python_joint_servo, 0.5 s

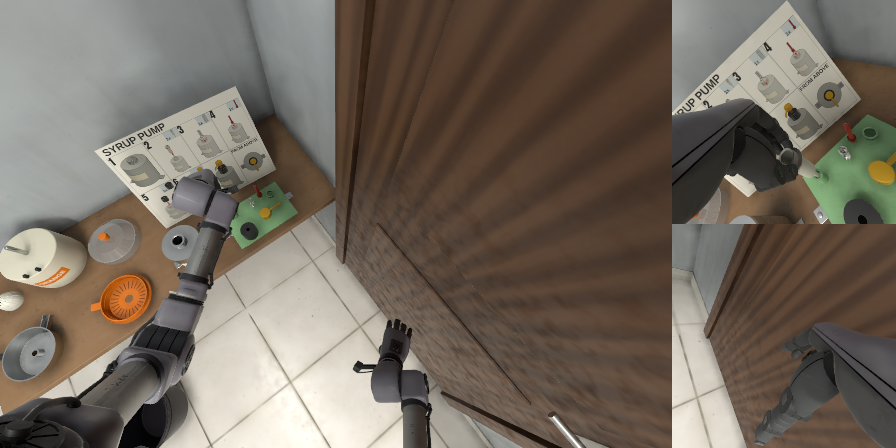R joints -23 -5 77 147 19 -152, 251 -147 689, -1 -10 -99, 100 -10 0, 96, tips 15 -12 123, 26 105 124, 5 106 125, -16 106 122, -40 102 103. L joints 8 15 84 -9 -63 43, 513 442 926, 0 0 -100, -78 -63 0, 20, tips 15 -29 124, 22 -62 126, 5 -65 125, -11 -40 63, -27 -38 57. Torso joints 618. Base. Camera 214 14 1705, 35 9 -93, 24 -97 0
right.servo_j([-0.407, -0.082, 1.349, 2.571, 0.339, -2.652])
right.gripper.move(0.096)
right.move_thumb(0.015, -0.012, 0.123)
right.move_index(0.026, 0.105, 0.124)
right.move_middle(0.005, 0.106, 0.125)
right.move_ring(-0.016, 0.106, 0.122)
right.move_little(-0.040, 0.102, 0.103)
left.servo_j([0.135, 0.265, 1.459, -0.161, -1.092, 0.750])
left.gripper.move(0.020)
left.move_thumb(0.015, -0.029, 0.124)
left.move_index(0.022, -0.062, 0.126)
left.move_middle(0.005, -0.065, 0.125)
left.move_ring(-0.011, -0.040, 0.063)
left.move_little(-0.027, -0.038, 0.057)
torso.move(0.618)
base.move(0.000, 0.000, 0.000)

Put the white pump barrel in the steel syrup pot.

right.servo_j([-0.407, -0.082, 1.349, 2.570, 0.339, -2.651])
left.servo_j([0.000, 0.429, 1.789, -0.043, -1.331, 0.849])
left.gripper.move(0.005)
left.move_thumb(0.017, -0.046, 0.119)
left.move_index(0.021, -0.052, 0.123)
left.move_middle(0.005, -0.055, 0.122)
left.move_ring(-0.011, -0.040, 0.058)
left.move_little(-0.027, -0.038, 0.053)
